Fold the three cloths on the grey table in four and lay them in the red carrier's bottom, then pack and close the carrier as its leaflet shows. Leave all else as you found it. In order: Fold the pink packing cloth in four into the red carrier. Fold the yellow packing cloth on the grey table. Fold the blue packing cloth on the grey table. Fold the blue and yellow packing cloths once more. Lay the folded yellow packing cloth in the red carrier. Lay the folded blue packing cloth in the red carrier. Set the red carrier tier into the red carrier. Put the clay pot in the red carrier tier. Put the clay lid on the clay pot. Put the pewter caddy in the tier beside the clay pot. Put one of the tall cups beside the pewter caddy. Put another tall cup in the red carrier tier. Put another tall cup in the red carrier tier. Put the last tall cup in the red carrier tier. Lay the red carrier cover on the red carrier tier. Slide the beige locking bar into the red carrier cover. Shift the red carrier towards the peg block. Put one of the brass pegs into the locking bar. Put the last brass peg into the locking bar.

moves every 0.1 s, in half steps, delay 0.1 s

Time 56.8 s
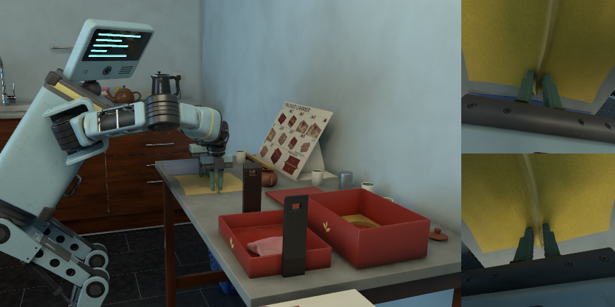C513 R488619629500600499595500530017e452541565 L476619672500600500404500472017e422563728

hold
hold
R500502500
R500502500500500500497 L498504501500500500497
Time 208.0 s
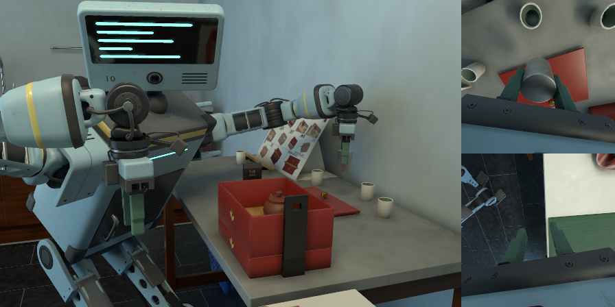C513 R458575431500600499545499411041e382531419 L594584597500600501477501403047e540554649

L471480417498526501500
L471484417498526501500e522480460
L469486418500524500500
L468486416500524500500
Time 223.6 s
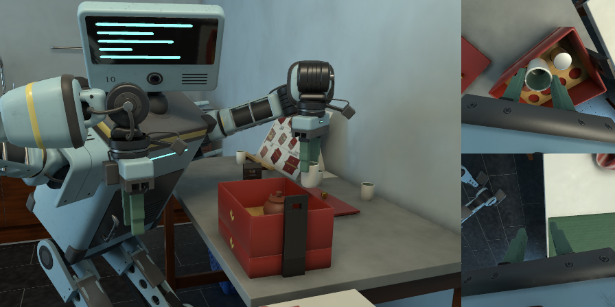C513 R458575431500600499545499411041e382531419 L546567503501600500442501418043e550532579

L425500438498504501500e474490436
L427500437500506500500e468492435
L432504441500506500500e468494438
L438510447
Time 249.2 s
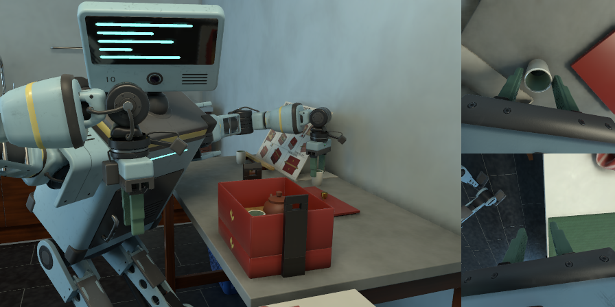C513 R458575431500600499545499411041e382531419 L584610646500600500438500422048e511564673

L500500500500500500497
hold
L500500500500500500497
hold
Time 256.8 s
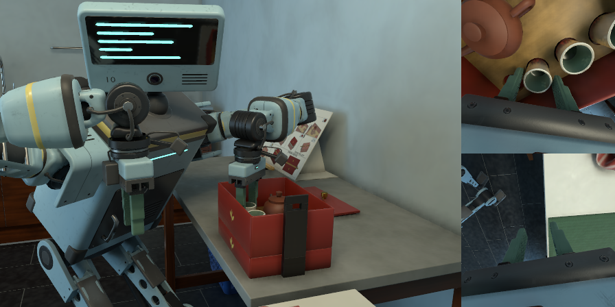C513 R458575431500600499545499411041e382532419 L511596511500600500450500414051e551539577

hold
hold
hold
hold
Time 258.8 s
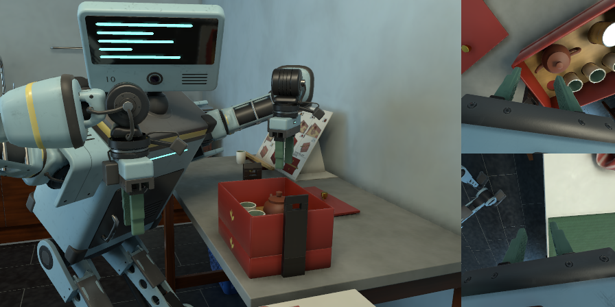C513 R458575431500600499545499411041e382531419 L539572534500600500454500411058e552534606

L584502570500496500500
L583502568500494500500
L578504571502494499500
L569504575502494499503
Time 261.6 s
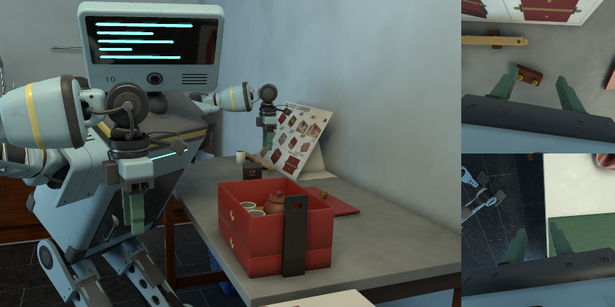C513 R458574431500600499545499411041e382532419 L537591678500600499513499401066e463551681

L457510593502490499500e466514495
L458508591500490500500
L457508586500492500500
L458508583501494502500
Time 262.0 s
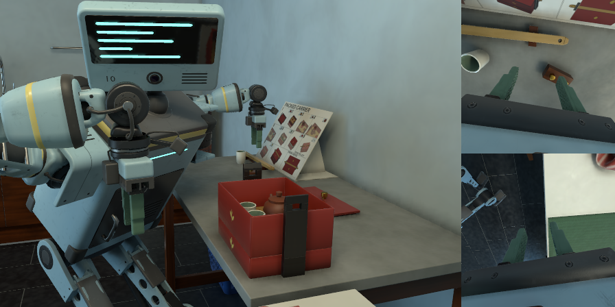C513 R458574431500600499545499411041e382532419 L528593699500600499521499402066e455553680

L459506581501494502500
L460506580502494499500
L461506581502494499500
L462506578501494502500
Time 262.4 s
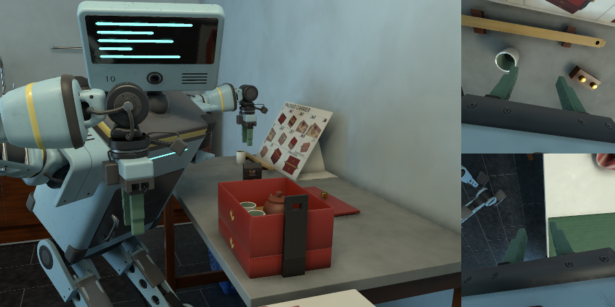C513 R458575431500600499545499411041e382532419 L519594716500600500525499403066e452553679

L469504563501496502500
L477502546502496499500
L487500525
hold
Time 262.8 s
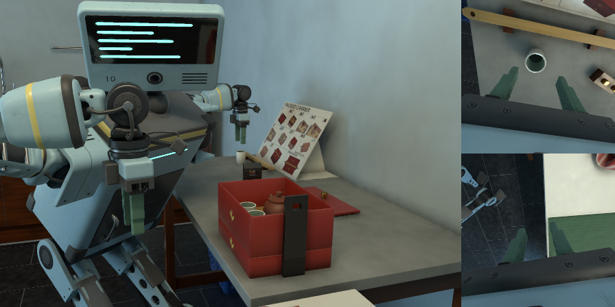C513 R458575431500600499545499411041e382532419 L513595729500600500529500404066e454552680

hold
hold
L503510501
L504520502
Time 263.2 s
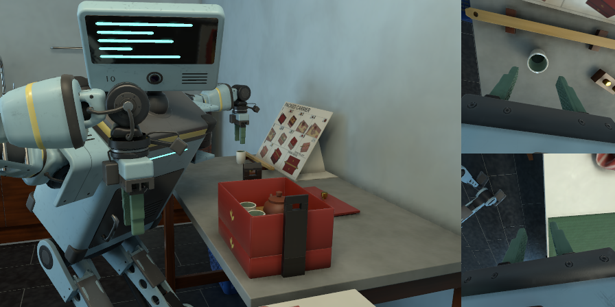C513 R458575431500600499545499411041e382532419 L513595729500600500529500404066e454552680

L507532503
L506540501500500500497
L504544502
L501544502
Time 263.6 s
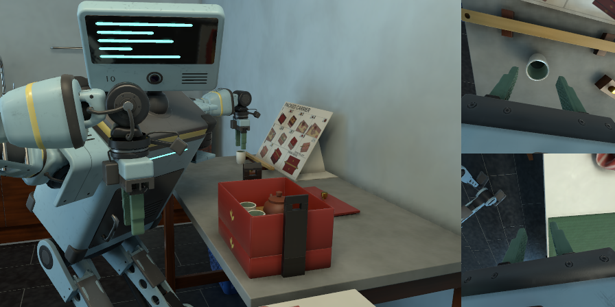C513 R458575431500600499545499411041e382532419 L514602730500600500529500404063e455555680

L501536502e500524500
L500524500
L500512500
L500504500
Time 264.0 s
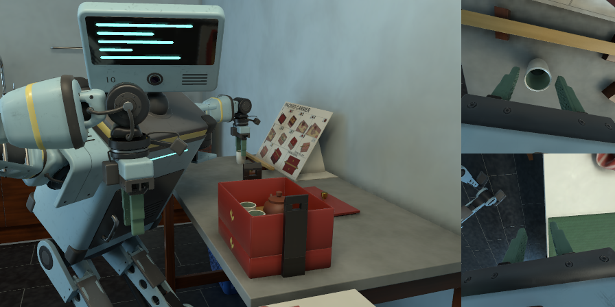C513 R458574431500600499545499411041e382532419 L514609730500600500529500404063e455560680

hold
hold
L500500500500500500497
hold
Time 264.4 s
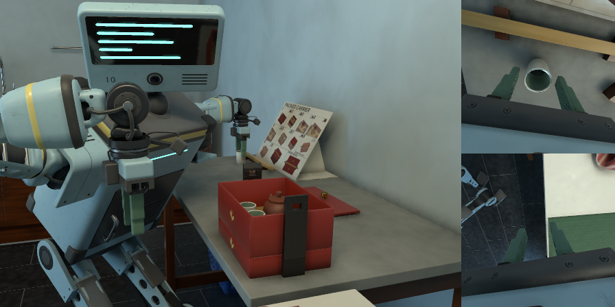C513 R458574431500600499545499411041e382532419 L514609730500600500529500404062e455560680

L500500500500500500497
hold
L500500500500500500497
hold
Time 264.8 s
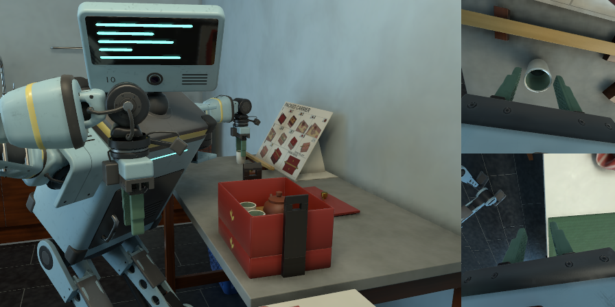C513 R458575431500600499545499411041e382532419 L514610730500600500529500404054e455560680

L500500500500500500497
hold
L500500500500500500497
hold
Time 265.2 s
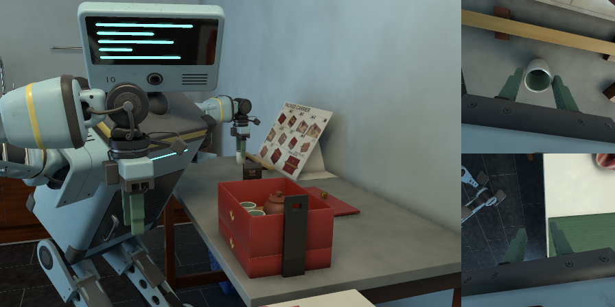C513 R458575431500600499545499411041e382532419 L514610730500600500529500404048e455560680

L500500500500500500497
hold
L500500500500500500497
hold
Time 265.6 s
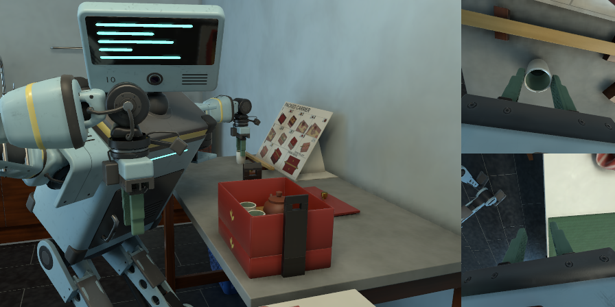C513 R458575431500600499545499411041e382532419 L514610730500600500529500404043e455560680

L500500500500500500497
hold
L500500500500500500497
L500500500500500500497
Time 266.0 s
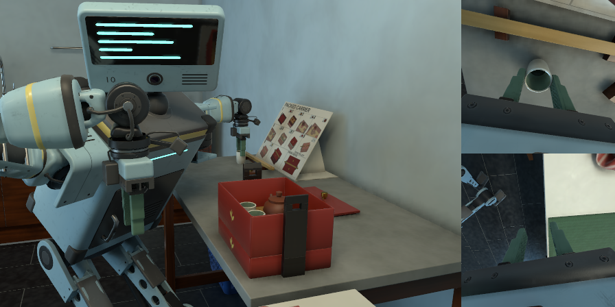C513 R458575431500600499545499411041e382532419 L514610730500600500529500404042e455560680

hold
L500500500500500500497
hold
hold
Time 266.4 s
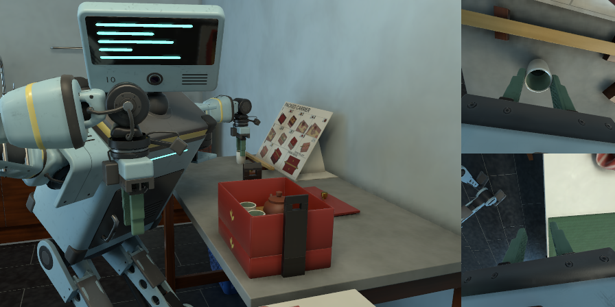C513 R458575431500600499545499411041e382532419 L514610730500600500529500404042e455560680

L501488497
L500474496
L502460492
L505454485500502500500
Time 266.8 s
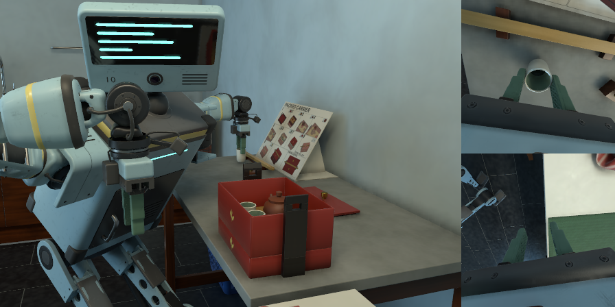C513 R458574431500600499545499411041e382532419 L514606729500600500529500404042e455559680

L517460468498506501500
L530470450498510501500
L543482433500512500500
L549488420500514500500
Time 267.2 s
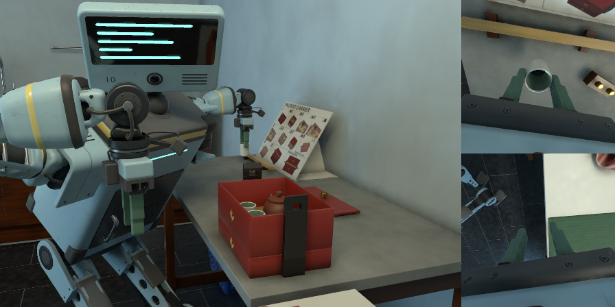C513 R458574431500600499545499411041e382532419 L519598721500600500523500403042e454555680

L551492413500516500500
L553492412500516500500e517502504
L554492414500516500500e525506506
L554492414498518501500e530504507
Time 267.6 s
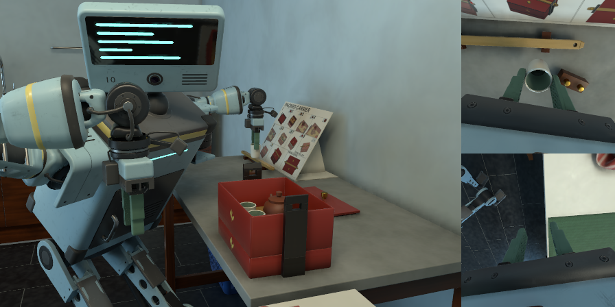C513 R458575431500600499545499411041e382532419 L530596702500600501512501401042e456554680

L553492415498518501500
L553494415499520498500
L551496413499522498500
L551494413500524500500
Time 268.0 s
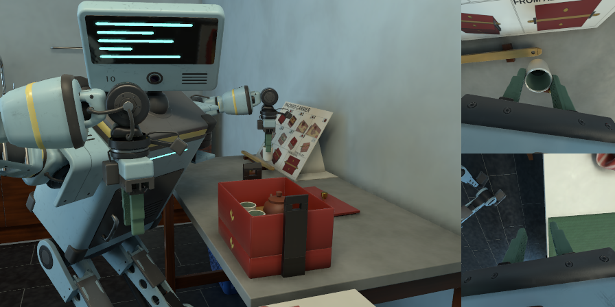C513 R458575431500600499545499411041e382532419 L541595683500600500498500400042e464554681

L554494414500524500500e559480500
L554496414498524501500e563480498
L551496413498524501500
L551496413499524498500
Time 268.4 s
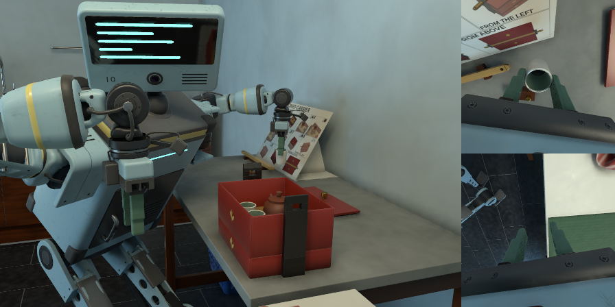C513 R458575431500600499545499411041e382532419 L553594664499600500480500402042e476550682

L553496415499526498500
L551496413500526500500e583510485
L549494412500524500500e587518480
L543490411499524498500
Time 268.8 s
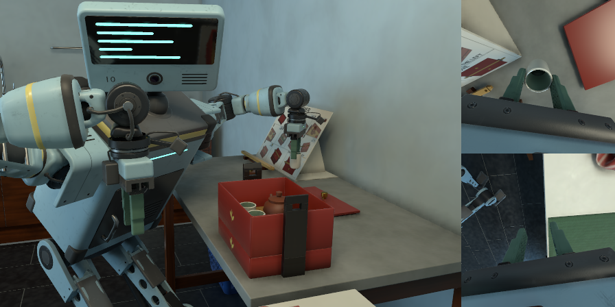C513 R458574431500600499545499411041e382532419 L564593645500600500462500408042e493551679

L533486410500524500500
L522482408500524500500
L511476405500522500500
L503472404500522500500
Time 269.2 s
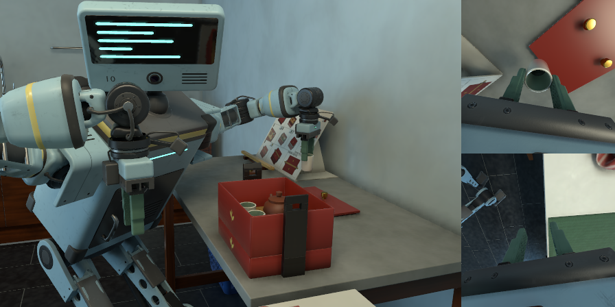C513 R458575431500600499545499411041e382532419 L570590625500600500446500416042e510554673

L500472403500522500500
L500472403500522500500
L498472404500522500500
L498472404498524501500
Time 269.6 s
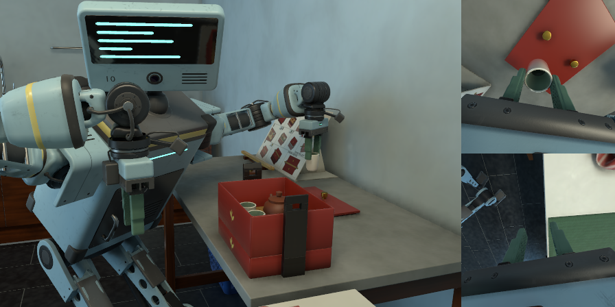C513 R458575431500600499545499411041e382532419 L570583601500600501431500428042e530558660

Re500502500 L500472403498524501500e565496431
L500472403500522500500e559480429
Re498498501 L500468403499522498500e551472427
Re498500501 L497472402500522500500e547472425
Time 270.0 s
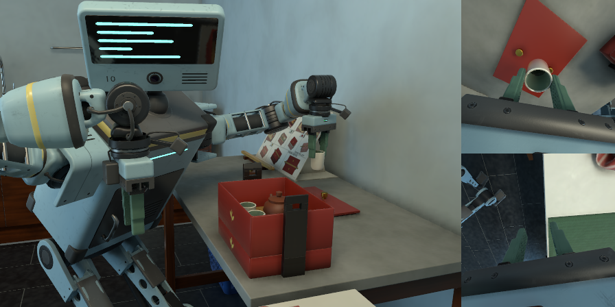C513 R458574431500600499545499411041e382532419 L570577583500600500421500439042e541557649

L497474405500522500500e541468422
L492474405498524501500e531458429
L479480414497526499500e517448444
L465484423499526498500e509448451
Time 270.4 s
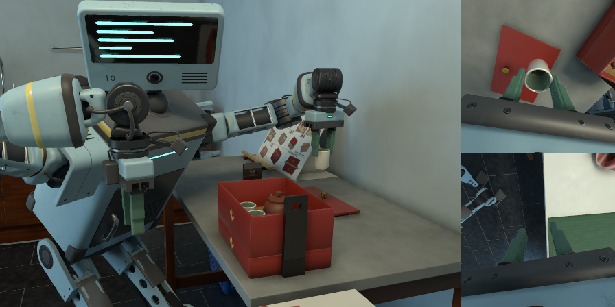C513 R458574431500600499545499411041e382531419 L568571562500600500411500454042e549549632

L452488431500528500500e509464454
L440492436500530500500e509474454
L435498439500530500500
L434496440498530501500
